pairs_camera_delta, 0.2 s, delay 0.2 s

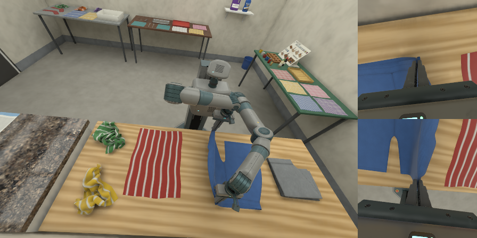R 254 69 945, -20 61 77, -98 -17 -12, 5. L 222 468 759, -20 72 67, -98 -17 -11, 5. Base. Camera 1752, 11 -63 -77

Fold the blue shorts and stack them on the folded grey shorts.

R: position x=-3 y=+0 z=+0 rotation rx=+0.0 ry=+0.0 rz=-0.1 grip=-5 | L: position x=-2 y=+0 z=+0 rotation rx=-0.1 ry=+0.1 rz=+0.0 grip=-5 | base forward=+0 left=+20 turn_left=+0.0
